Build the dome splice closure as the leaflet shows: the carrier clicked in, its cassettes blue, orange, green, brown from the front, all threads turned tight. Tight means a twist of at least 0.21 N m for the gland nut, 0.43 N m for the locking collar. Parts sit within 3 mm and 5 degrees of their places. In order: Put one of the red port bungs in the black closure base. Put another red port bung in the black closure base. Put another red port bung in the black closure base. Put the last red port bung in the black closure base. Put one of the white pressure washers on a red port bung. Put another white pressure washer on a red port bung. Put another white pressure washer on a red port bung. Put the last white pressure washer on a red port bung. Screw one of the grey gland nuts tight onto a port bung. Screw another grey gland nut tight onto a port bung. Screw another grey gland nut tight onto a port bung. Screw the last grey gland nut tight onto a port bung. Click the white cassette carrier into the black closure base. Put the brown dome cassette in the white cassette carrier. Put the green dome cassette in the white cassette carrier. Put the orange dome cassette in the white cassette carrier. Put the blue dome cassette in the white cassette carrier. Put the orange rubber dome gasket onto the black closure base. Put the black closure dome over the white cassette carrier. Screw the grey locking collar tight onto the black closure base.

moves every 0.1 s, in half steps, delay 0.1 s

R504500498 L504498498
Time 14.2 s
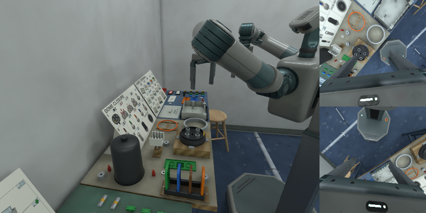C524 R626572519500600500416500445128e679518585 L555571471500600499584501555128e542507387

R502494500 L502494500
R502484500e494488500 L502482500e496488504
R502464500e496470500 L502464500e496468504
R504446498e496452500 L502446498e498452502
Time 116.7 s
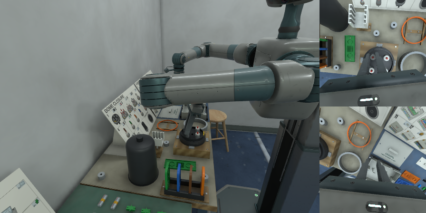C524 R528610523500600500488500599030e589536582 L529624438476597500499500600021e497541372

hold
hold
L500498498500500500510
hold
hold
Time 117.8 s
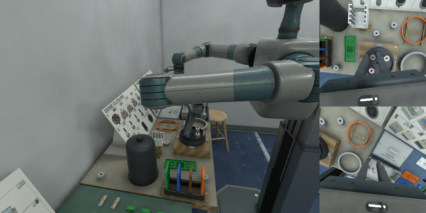C524 R528610523500600500488500599030e589536582 L529623438476597500498500600031e497540372

L440412465500468496511
L410414451500458494500e503432404
L394426444501454492500
L384438441503454492500
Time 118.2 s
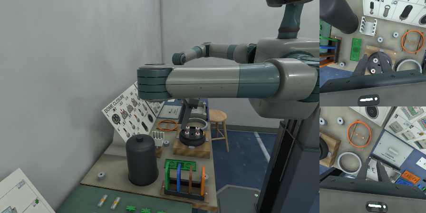C524 R528609523500600500488500599030e589536582 L521610434478597497483500599042e497530363

L382448439503454492500
L378456438502454494500
L376462438502454494500
L374468438504454496500
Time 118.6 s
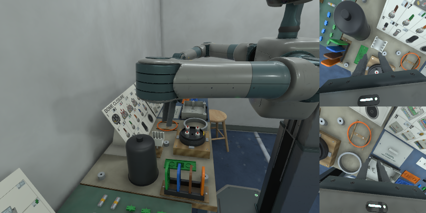C524 R528610523500600500488500599030e589536582 L501601424484599493457500590042e499525346

L374472438504454496500
L374480438504454496500e511494461
L373486436504454496500e508498473
L372494438504454496500
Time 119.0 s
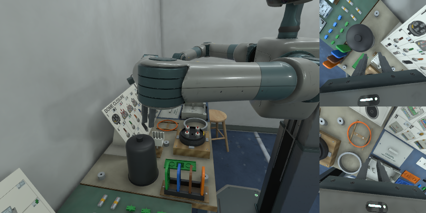C524 R528609523500600500488500599030e589536582 L480596414490599491435500576042e501524337

L372502438506454498500
L372512440506454498500
L372522440506454498500
L376536442506454498500
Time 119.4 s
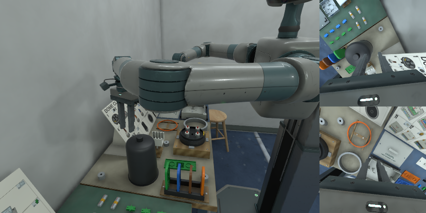C524 R528610523500600500488500599030e589536582 L458596404496600493417500556042e502525335

L384552445506456500500
L395576452506456500500
L411596459506456500500
L436618471506454500500
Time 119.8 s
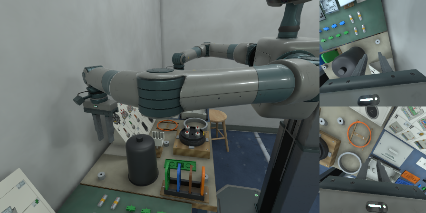C524 R528609523500600500488500599030e589536582 L436606394500600496404501529042e500534341

L459630483506456502500
L481630492504464502500
L494618498502476504500
L500594500
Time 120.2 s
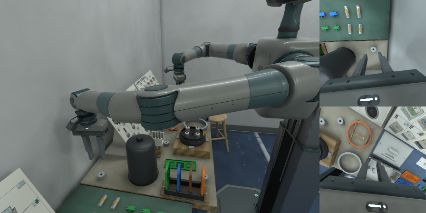C524 R528610523500600500488500599030e589536582 L429624391501600499400501507042e499543346

L504568500
L504540502
hold
hold
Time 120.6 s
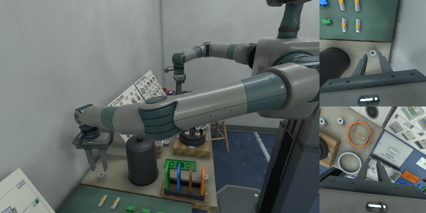C524 R528609523500600500488500599030e589536582 L428638391500600499400500502042e500551348

hold
hold
L502516496502500500500
L500534494
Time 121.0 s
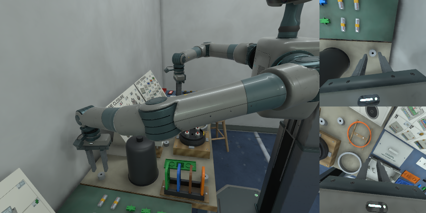C524 R528609523500600500488500599030e589536582 L428638391500600499400500502042e500551348

L500544496
L500538498
L502528498
L504518498500500500500
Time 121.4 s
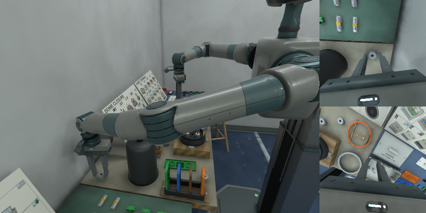C524 R528610523500600500488500599030e589536582 L428645391500600500400500502042e500555350

R502498498
L502504498
hold
hold
